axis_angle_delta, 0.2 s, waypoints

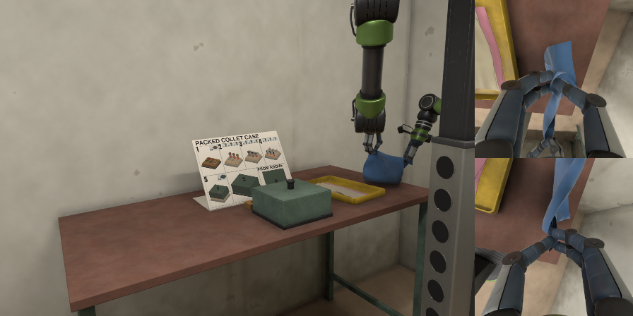R 370 -134 150, 50 -2 -87, 65 -65 39, 0, tips 0 -6 142, 12 6 144, -12 6 144. L 532 -70 153, 2 1 -100, 34 -94 0, 0, tips 0 7 142, 12 -9 145, -12 -8 145. Base. Camera -914 836 474, 96 -18 -20, -19 -98 -4

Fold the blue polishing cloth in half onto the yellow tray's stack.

right position: 0.1 -0.3 1.6; rotation: 0.42 0.25 -0.87 8.7; thumb: 0.0 1.2 -0.6; index: 0.0 -0.9 -0.4; middle: 0.0 -0.9 -0.4
left position: 1.1 -1.3 1.6; rotation: 0.04 0.07 -1.00 4.1; gripper: 0.0; thumb: 0.0 -1.0 -0.5; index: 0.0 1.0 -0.4; middle: 0.0 0.9 -0.4
base: 0.0 0.0 0.0
